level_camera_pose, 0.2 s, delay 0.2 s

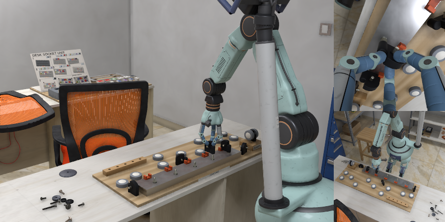R 202 629 1556, 0 100 1, -67 -1 74, 15, tips 0 -14 146, 14 8 146, -14 8 146. Base. Camera 748, 0 30 95, 100 -2 0
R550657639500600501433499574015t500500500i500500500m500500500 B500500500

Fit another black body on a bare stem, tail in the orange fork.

R551660639499600502433497574000t500503498i495497497m505497498
